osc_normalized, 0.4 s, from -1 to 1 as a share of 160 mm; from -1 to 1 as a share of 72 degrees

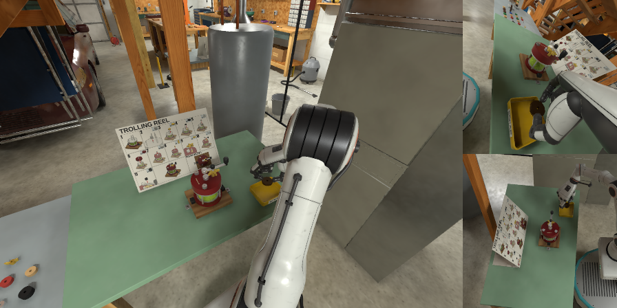R 420 -357 82, 1 3 -100, 68 73 3, 20, tips 24 37 155, 24 94 157, 9 64 90, -15 61 80, -31 59 73. Base. Camera 12 107 722, 64 -43 -63, -56 -83 0

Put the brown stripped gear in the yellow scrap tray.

[0.014, 0.003, -0.319, 0.000, 0.000, 0.000, 0.92, 0.000, 0.000, 0.000, 0.000, 0.000, 0.000, 0.000, 0.000, 0.000, 0.000, 0.000, 0.000, 0.000, 0.000, 0.000, 0.000, 0.000, 0.000]
